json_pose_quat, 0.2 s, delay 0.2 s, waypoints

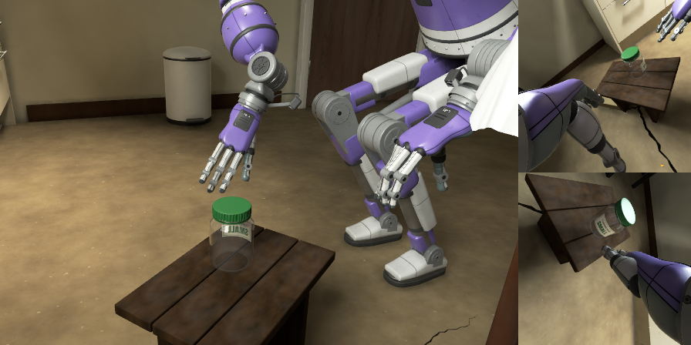R 497 3 337, 19 -41 -89, 59 77 -23, 22, tips 57 103 75, 27 145 96, 4 137 116, -17 144 97. L 310 363 423, 0 0 -100, -100 0 0, 96, tips 15 12 123, 21 -106 124, 4 -106 125, -13 -107 122. Camera 775 856 715, -35 -85 -40, -93 37 3
{"right": {"position": [0.497, 0.003, 0.337], "rotation": [0.155, 0.291, 0.928, -0.173], "gripper": 0.022, "thumb": [0.057, 0.103, 0.075], "index": [0.027, 0.145, 0.096], "middle": [0.004, 0.137, 0.116], "ring": [-0.017, 0.144, 0.097]}, "left": {"position": [0.310, 0.363, 0.423], "rotation": [0.000, -0.707, 0.707, 0.000], "gripper": 0.096, "thumb": [0.015, 0.012, 0.123], "index": [0.021, -0.106, 0.124], "middle": [0.004, -0.106, 0.125], "ring": [-0.013, -0.107, 0.122]}}

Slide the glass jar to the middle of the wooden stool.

{"right": {"position": [0.496, 0.025, 0.310], "rotation": [0.185, 0.179, 0.945, -0.203], "gripper": 0.023, "thumb": [0.057, 0.104, 0.074], "index": [0.026, 0.144, 0.097]}}
